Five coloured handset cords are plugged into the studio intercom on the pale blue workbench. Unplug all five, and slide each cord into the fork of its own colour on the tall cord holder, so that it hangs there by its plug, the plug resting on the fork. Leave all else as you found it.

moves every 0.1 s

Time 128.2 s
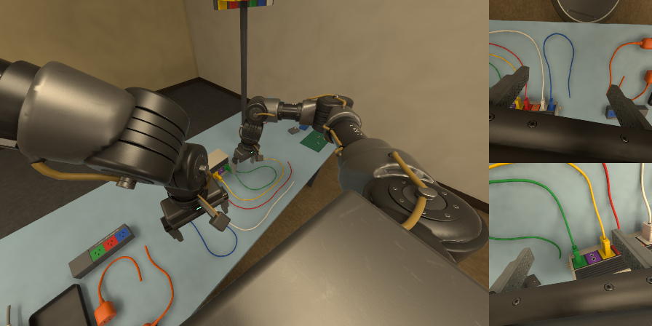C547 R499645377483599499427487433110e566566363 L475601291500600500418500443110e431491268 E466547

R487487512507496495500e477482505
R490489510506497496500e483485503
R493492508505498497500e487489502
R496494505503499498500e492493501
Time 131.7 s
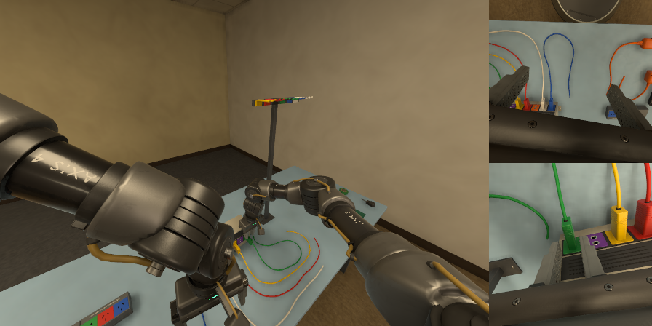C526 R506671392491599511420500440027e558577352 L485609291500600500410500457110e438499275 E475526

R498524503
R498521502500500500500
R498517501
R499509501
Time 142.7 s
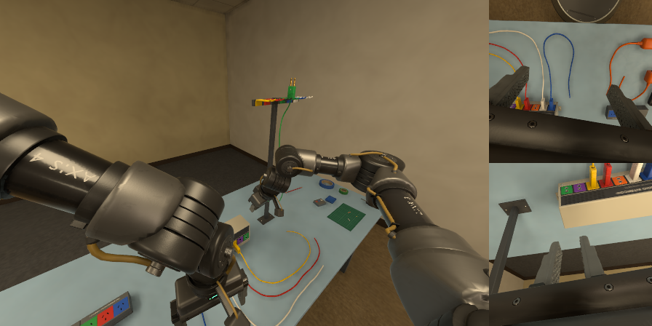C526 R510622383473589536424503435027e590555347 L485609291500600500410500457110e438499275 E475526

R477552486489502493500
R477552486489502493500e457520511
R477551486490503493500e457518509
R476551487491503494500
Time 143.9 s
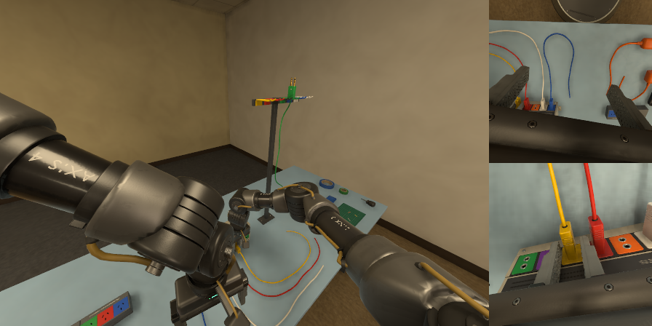C526 R490677381492599510420500440027e546583350 L485609291500600500410500457110e438499275 E475526

R499512502
R500505501
hold
hold
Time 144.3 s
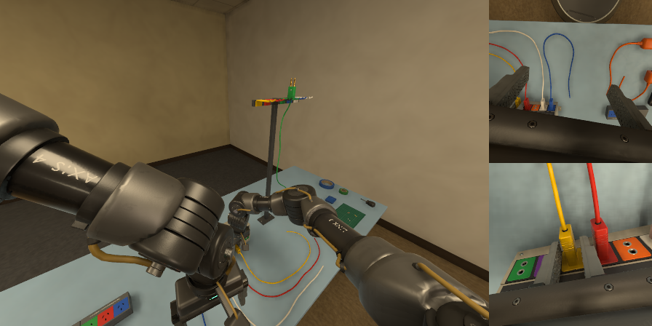C526 R490680381492599511420500440027e545584349 L485609291500600500410500457110e438499275 E475526

hold
hold
hold
hold
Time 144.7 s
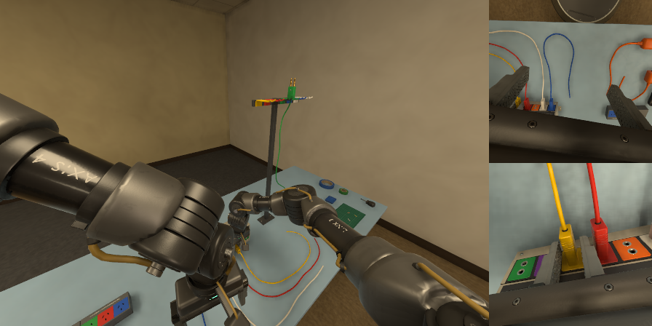C526 R490680381492599511420500440027e545584349 L485609291500600500410500457110e438499275 E475526

hold
hold
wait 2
R500500500500500500473
hold
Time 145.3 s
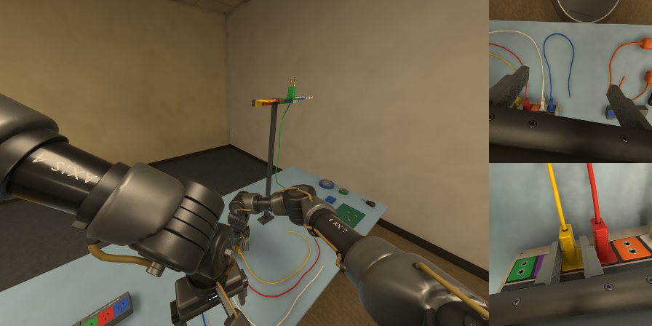C526 R490680382492599511420500440019e545584349 L485609291500600500410500457110e438499275 E475526

hold
hold
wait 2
R502500496
R506500491
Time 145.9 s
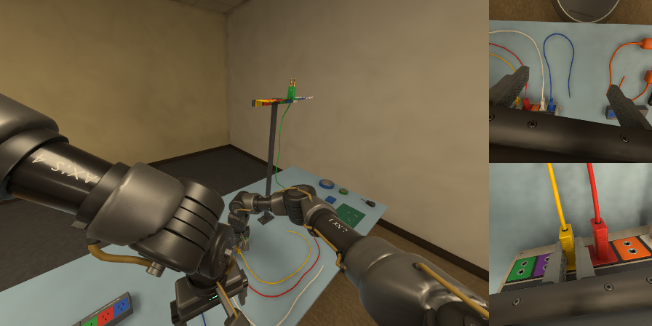C526 R490680382492599511420500440013e545584349 L485609291500600500410500457110e438499275 E475526

R512499483
R518499475
R522494472499499499500
R523486475501499500500
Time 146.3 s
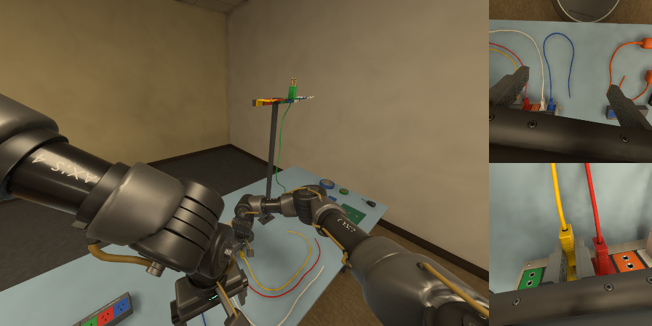C526 R495680375491599512420500440013e555585349 L485609291500600500410500457110e439499275 E475526

R518472487503499502500
R513458500505498504500e533474504
R510447508507498505500e531466504
R510442509508498505500
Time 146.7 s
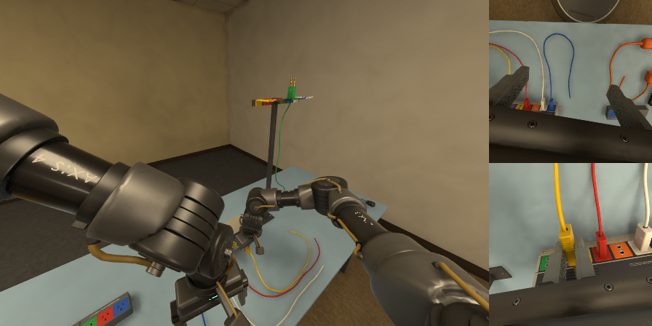C526 R501666372487598518421501438013e568576351 L485609291500600500410500457110e438499275 E475526

R510441509508498505500
R510441510508498505500
R510442510508498505500
R509443510508498506500
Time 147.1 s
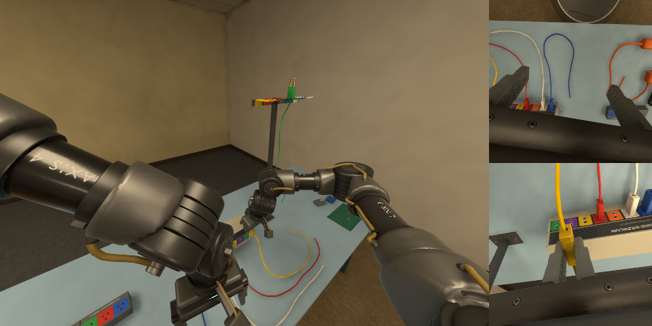C526 R506639376478593530423503436013e580563351 L485609291500600500410500457110e438499275 E475526

R508443510509498507500e526473493
R509442510510498507500e526474491
R509441510511499508500e526475489
R509443510511499508500
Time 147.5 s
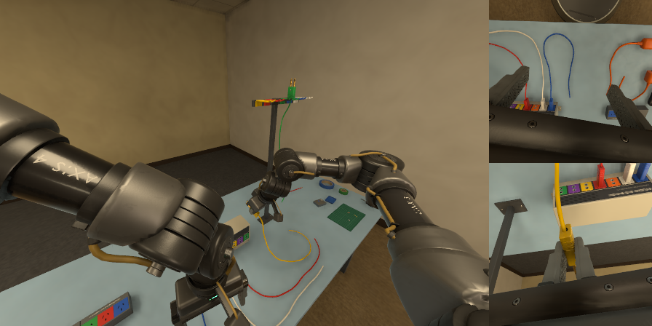C526 R510616380469585542424504435013e591553347 L485609291500600500410500457110e438499275 E475526

R508442510511499509500
R509442510511500509500
R509441510512500510500
R509441510513500511500
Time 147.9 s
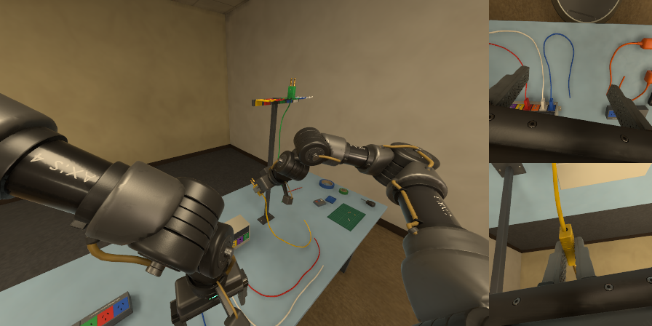C526 R513592384458573554424505435013e602547341 L485609291500600500410500457110e438499275 E475526

R509439510514500512500
R509440510514501512500e525493483
R509439510514501513500e523494483
R509440510514500513500e521498484
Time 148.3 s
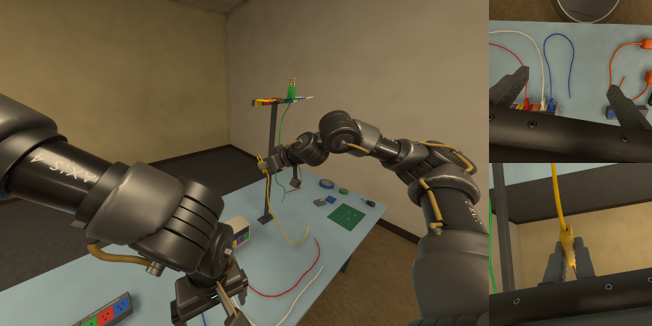C526 R517567389448553567423504436013e612544334 L485609291500600500410500457110e438499275 E475526

R509439510514500513500e519499485
R510439509514501513500e516500487
R510438509515501513500
R510439508515501513500
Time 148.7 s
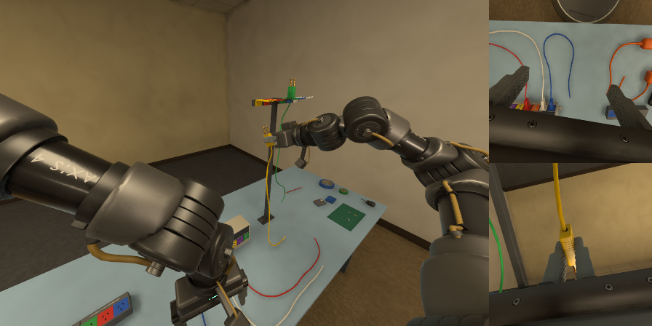C526 R521542393441528575422503438013e619544329 L485609291500600500410500457110e438499275 E475526

R510439509515501513500
R510440508514501513500
R510442508514501512500
R510445507513501511500e504499496
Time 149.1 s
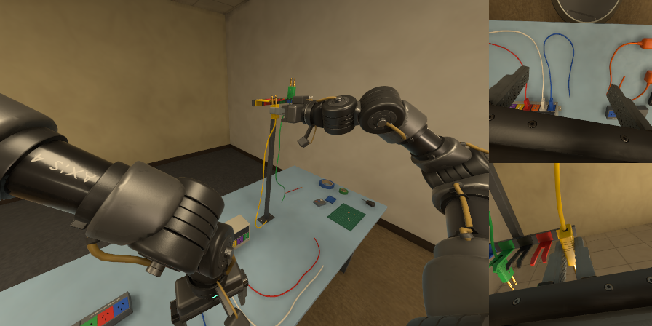C526 R525517396439502579421501439013e621545327 L485609291500600500410500457110e438499275 E475526

R509455505511500510500
R506467503508500507500
R503481502505500504500
hold
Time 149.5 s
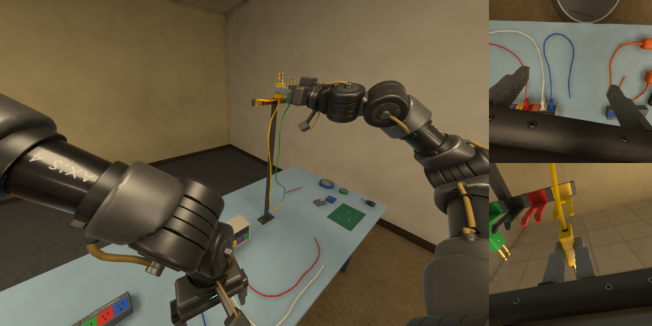C526 R528504398440488579421500439013e621545326 L485609291500600500410500457110e438499275 E475526

hold
hold
hold
hold
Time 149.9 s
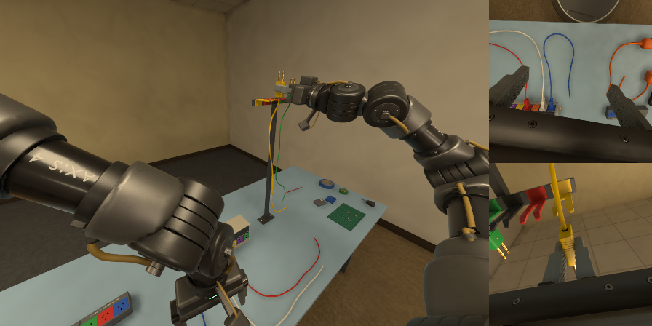C526 R528503398440486579421500439013e622545326 L485609291500600500410500457110e438499275 E475526

hold
hold
hold
R500499499
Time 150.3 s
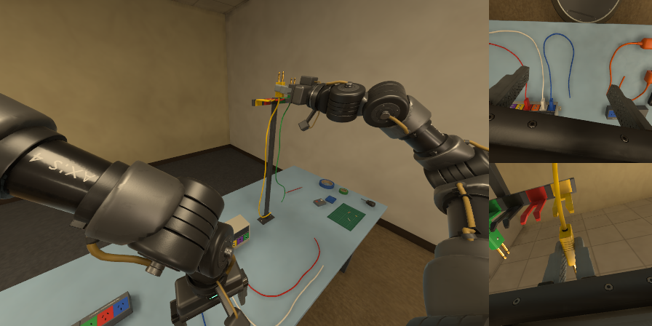C526 R528503398440486579421500439013e622545326 L485609291500600500410500457110e438499275 E475526

hold
hold
R497500503
R493500508
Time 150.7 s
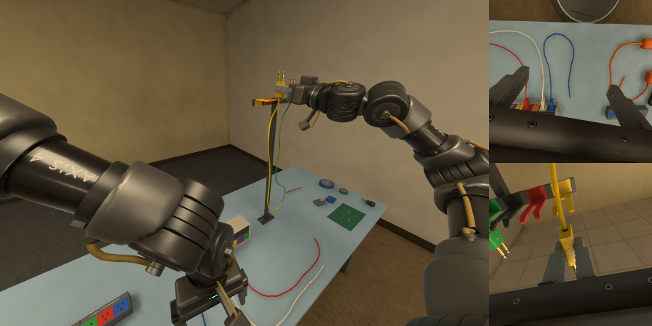C526 R528503398440486579421500439013e621545327 L485609291500600500410500457110e438499275 E475526

R489501515
R485501519
R483502521
R483502521
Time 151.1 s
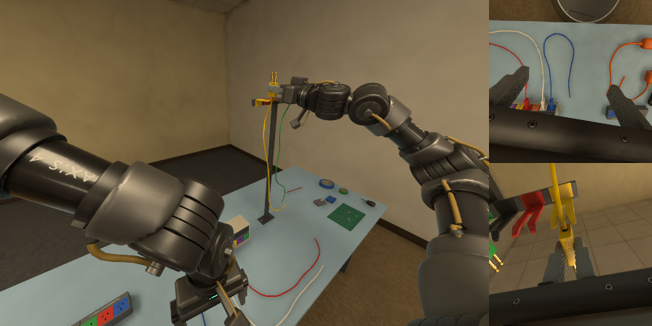C526 R524503404440486579421500439013e616544331 L485609291500600500410500457110e438499275 E475526

R488505516
R493508508
R498507502
R500504500
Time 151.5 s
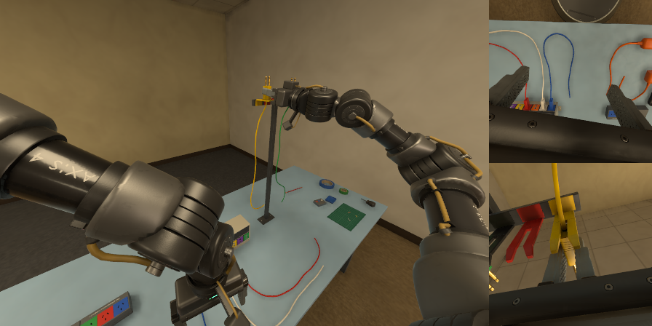C526 R519506410440486579421500439013e613545334 L485609291500600500410500457110e438499275 E475526

hold
hold
hold
hold
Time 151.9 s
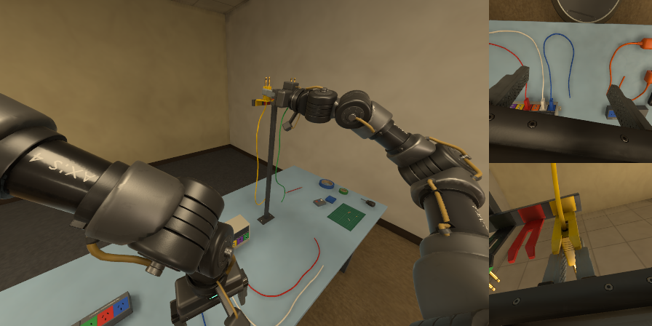C526 R519506410440486579421500439013e613546334 L485609291500600500410500457110e438499275 E475526

hold
hold
hold
R499500500500500500514
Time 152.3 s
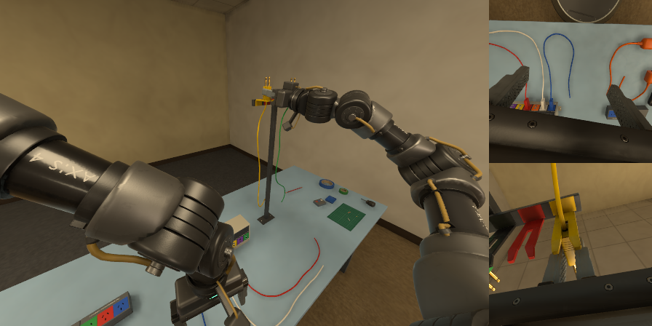C526 R519506410440486579421500439013e613546334 L485609291500600500410500457110e438499275 E475526

hold
hold
hold
hold
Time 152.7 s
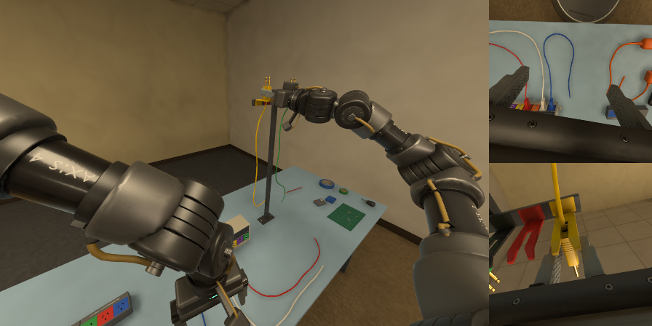C526 R519506410440486579421500439027e613546334 L485609291500600500410500457110e438499275 E475526

R500499499
R501499498
R504499494
R509499488
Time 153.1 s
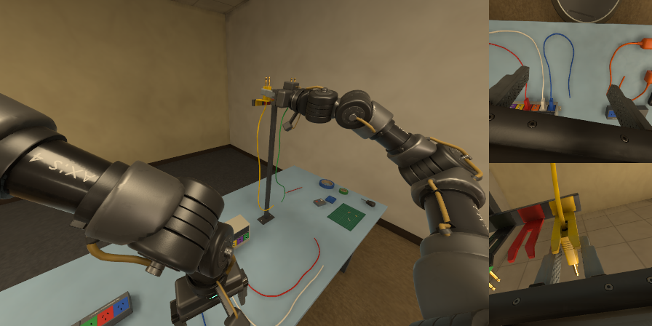C526 R520506409440486579421500439027e613546333 L485609291500600500410500457110e438499275 E475526

R517499477e519500485
R522501469499500500500e525500479
R516516469495500496500
R503537474491500492500
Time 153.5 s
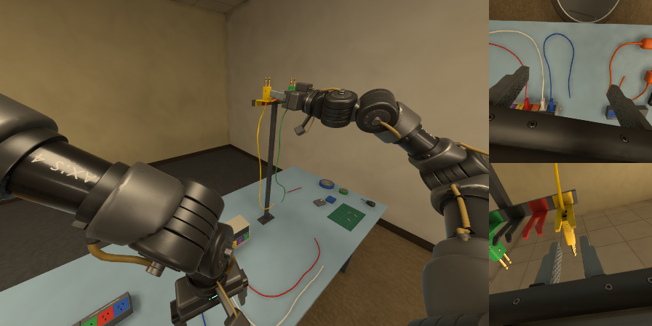C526 R527509399440489579421500439027e621546327 L485609291500600500410500457110e438499275 E475526

R491552482488499489500
R483559488486499487500
R482561491485499486500
R482561489485499487500e487493510
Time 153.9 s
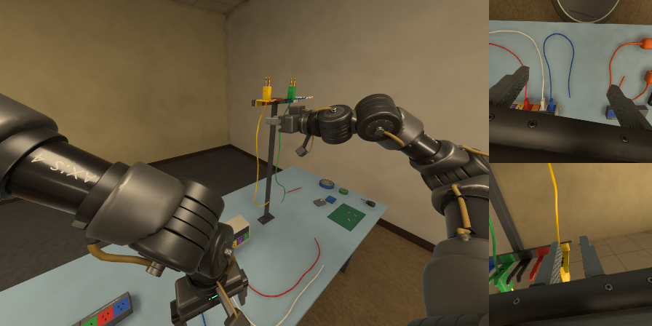C526 R522531392439514578421502438027e621546327 L485609291500600500410500457110e438499275 E475526

R484560488485499487500
R484559487486500487500
R484560488485500487500
R483560488485499487500
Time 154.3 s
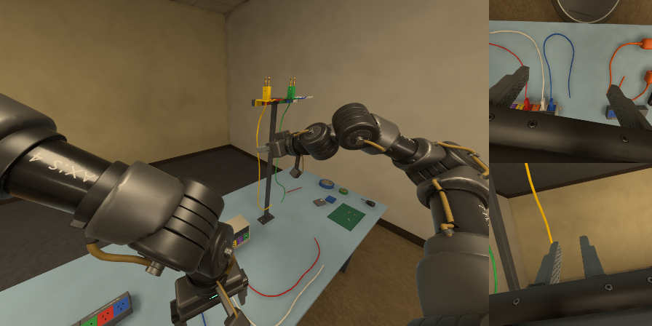C526 R515556388443539572422503437027e613544333 L485609291500600500410500457110e438499275 E475526

R484560488485499487500e474496517
R485559488486499487500e473497517
R485558487486499487500
R484559486486499487500
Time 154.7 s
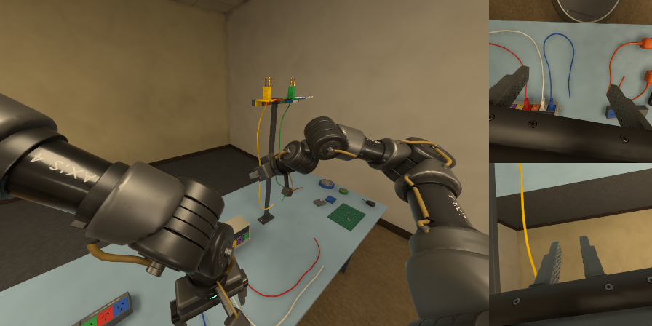C526 R509580383452563561424504435027e602544340 L485609291500600500410500457110e438499275 E475526

R484559487486500488500e464503518
R484558488486500488500e465498515
R484557488486500489500e462504515
R484557488487501490500e461513515
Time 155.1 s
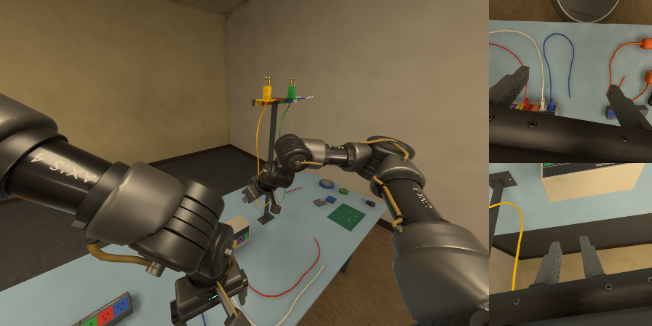C526 R503602378462579549425505434027e588545347 L485609291500600500410500457110e438499275 E475526

R484557488487502491500e460519514
R484557489488502491500e460520512
R483557490488502492500e460524510
R482556490488502492500e461525507
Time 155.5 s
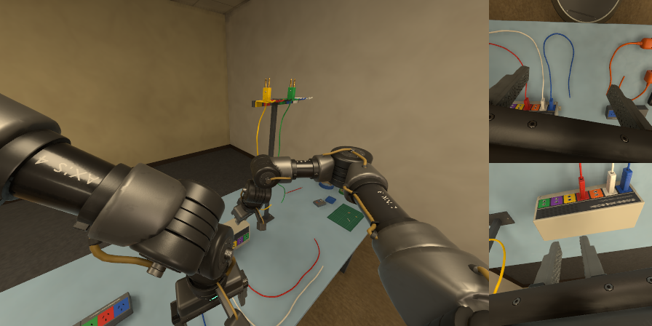C526 R497626374475590534423503436027e571554352 L485610291500600500410500457110e438499276 E475526

R483555491489503493500e462527505
R482554492490503494500
R483553497491503494500
R483552502491502495500
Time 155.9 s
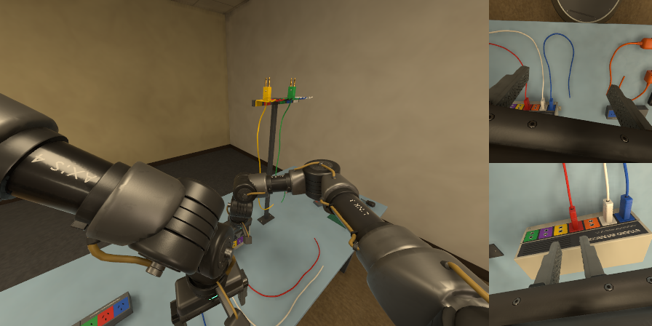C526 R489651370486597519421500439027e556566353 L485609291500600500410500457110e438499275 E475526

R485549509493501496500
R487545513495500497500
R491539511498500498500
R494535507
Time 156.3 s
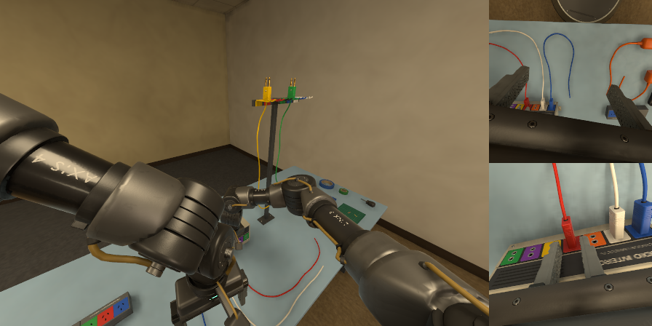C526 R484668374491599511420499440027e543577350 L485609291500600500410500457110e438499275 E475526

R498528504
R499520503
R499511502
hold
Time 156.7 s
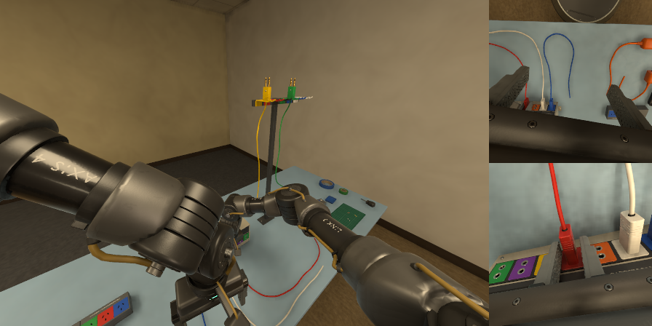C526 R482679376491599511420500440027e539583349 L485609291500600500410500457110e438499275 E475526

hold
hold
R500500500
R500500500500500500473
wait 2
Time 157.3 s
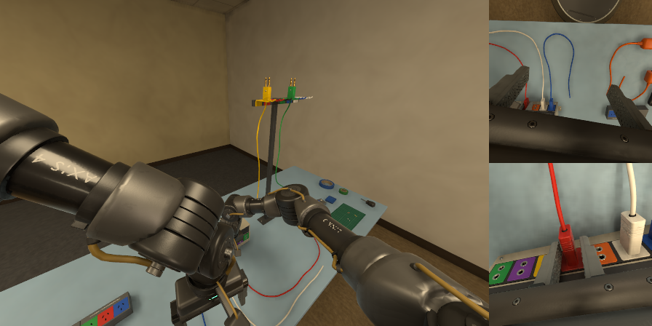C526 R482679376491599511420500440027e539584349 L485609291500600500410500457110e438499275 E475526

hold
hold
hold
R502500497
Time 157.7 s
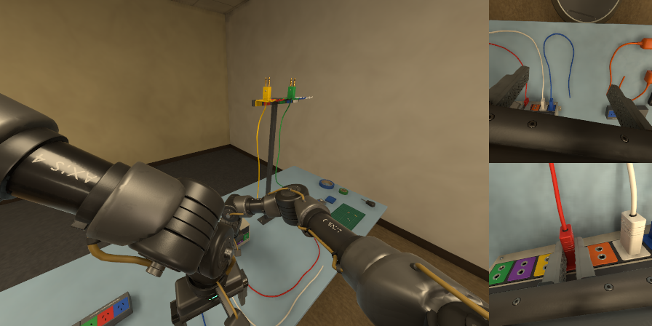C526 R482679376491599511420500440013e539584349 L485609291500600500410500457110e438499275 E475526

R506499491
R512499484
R518499476
R523494472
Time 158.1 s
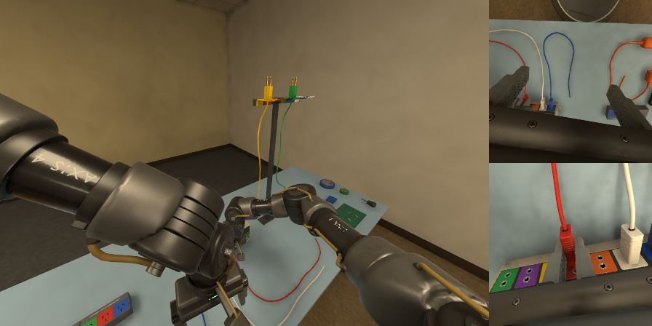C526 R486679371491599512420500440013e546584348 L485609291500600500410500457110e439499274 E475526

R525484475501499500500
R522471489504499502500e534482506
R518458503506498504500e535473506
R516448512507498505500e535466505
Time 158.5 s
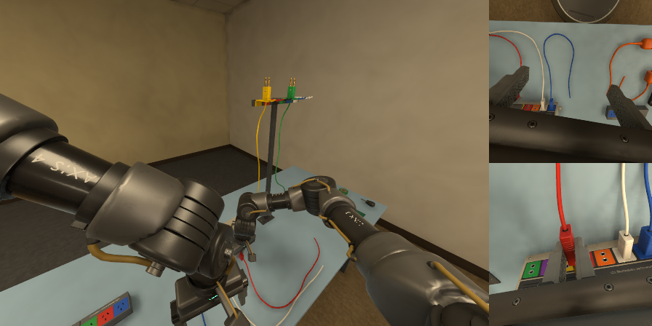C526 R495666367487598518421501438013e559578351 L485609291500600500410500457110e438499275 E475526

R515444514507498505500
R516442514508498505500
R515443513508498505500
R515443514508498505500
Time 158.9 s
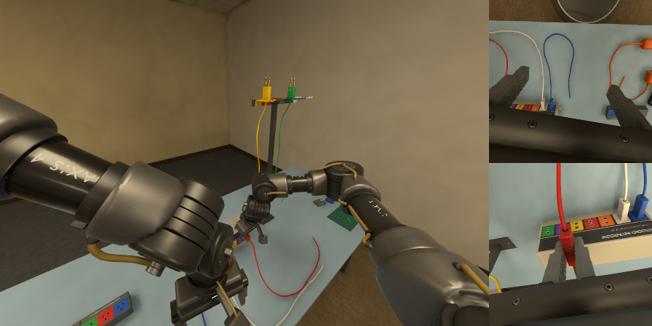C526 R500645372480594527423502436013e573564352 L485609291500600500410500457110e438499275 E475526

R515443515508498505500
R515443515509498506500e533472491
R514443514510499507500e533473489
R514442514510499508500e533476487
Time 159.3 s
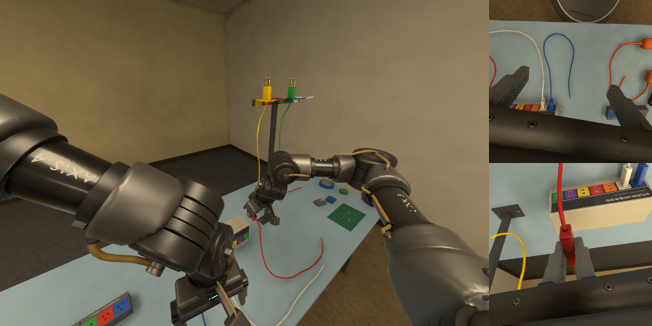C526 R507619379470587540424504435013e586553348 L485609291500600500410500457110e438499275 E475526

R515442514511499508500
R515441515511499509500
R514443514512500509500
R514442514512500510500
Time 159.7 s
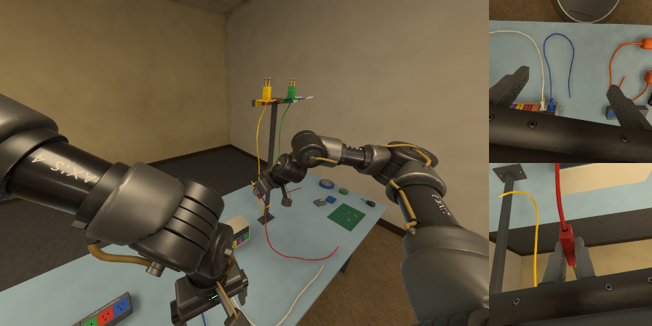C526 R513598384461577551424504435013e600547342 L485609291500600500410500457110e438499275 E475526

R514441514513500511500
R514440514513500511500e530493480
R515440514514501512500
R515440515514501513500
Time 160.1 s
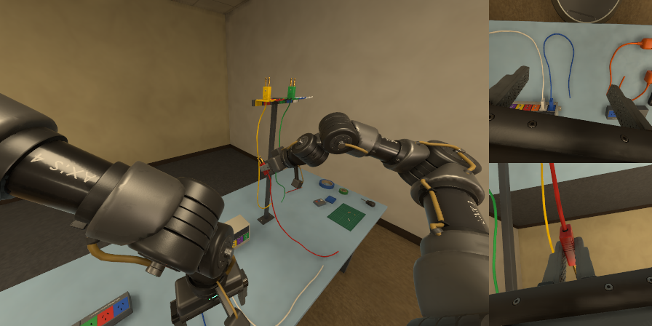C526 R520571390449556565423504436013e612544334 L485609291500600500410500457110e438499275 E475526

R515440514514501513500
R515439514514501513500
R515440513515501512500
R515440513515501513500e516503486
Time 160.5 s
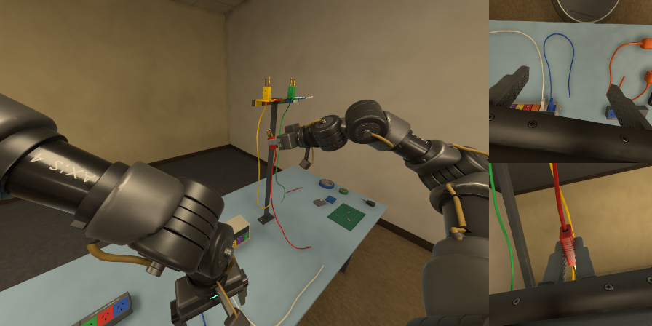C526 R526546396442532575422504438013e620546328 L485609291500600500410500457110e438499275 E475526

R515439513514501513500e514501487
R516439513514500513500e511500489
R516440513515500512500
R516440512515501512500
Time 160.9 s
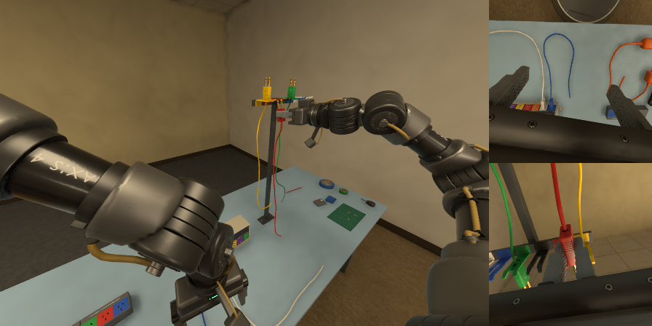C526 R532524401439510578421502438013e625546323 L485609291500600500410500457110e438499275 E475526

R515445510513501512500
R512454508511501510500
R509466506508500508500
R505480504505500505500
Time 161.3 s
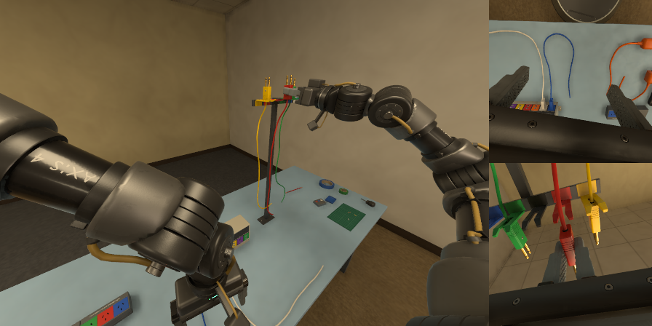C526 R537504405440488579421500439013e625546323 L485609291500600500410500457110e438499275 E475526

R502491502
R500497500
hold
hold
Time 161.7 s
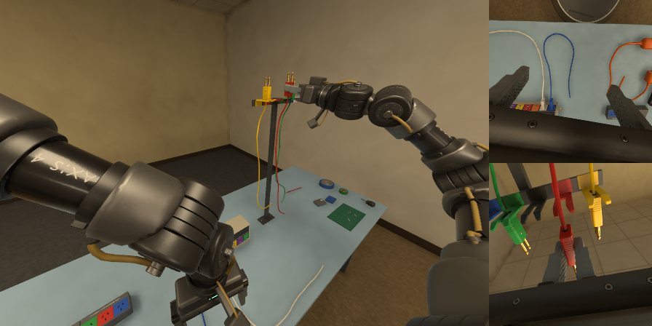C526 R537503405440486579420500439013e625546323 L485609291500600500410500457110e438499275 E475526

hold
hold
R499500499
hold
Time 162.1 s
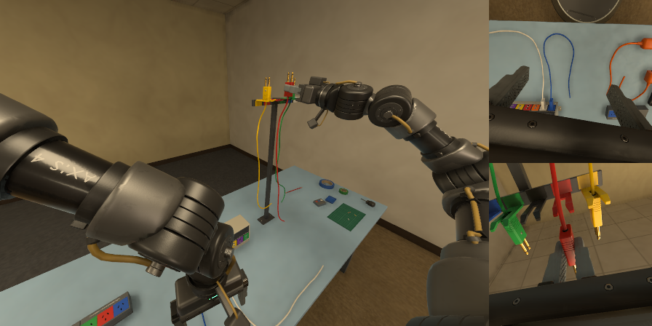C526 R537503405440486579420500439013e625546323 L485609291500600500410500457110e438499275 E475526

hold
hold
hold
hold
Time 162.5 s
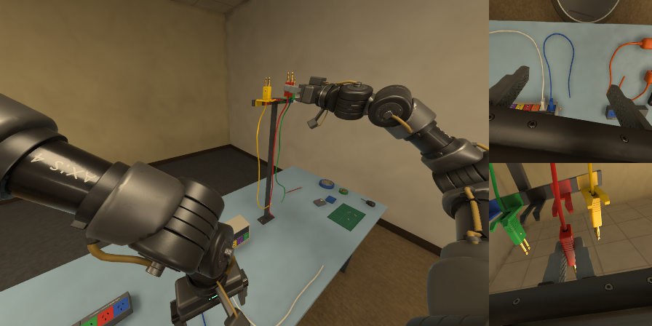C526 R537503405440486579420500439013e625546323 L485609291500600500410500457110e438499275 E475526

hold
hold
R499500500
R496500504
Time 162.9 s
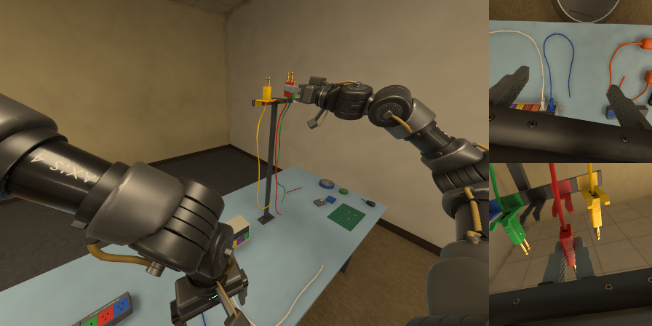C526 R537503405440486579420500439013e625546323 L485609291500600500410500457110e438499275 E475526

R492500510
R487501516
R484502520
R483503521
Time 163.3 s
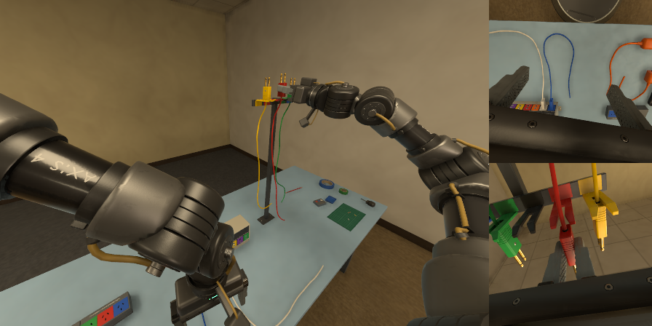C526 R532504412440486579421500439013e620546328 L485609291500600500410500457110e438499275 E475526

R485504519e486495511
R490506512
R496507505
R500506501
